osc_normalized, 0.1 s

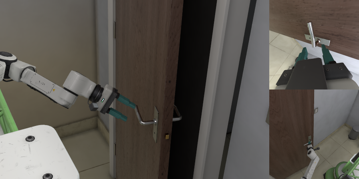R 252 -557 1051, -50 -71 -48, -5 -54 84, 51. Camera -956 43 2076, 73 -38 -56, -45 -90 2

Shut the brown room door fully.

[0.007, -0.002, -0.001, -0.005, 0.007, 0.001, -0.08]
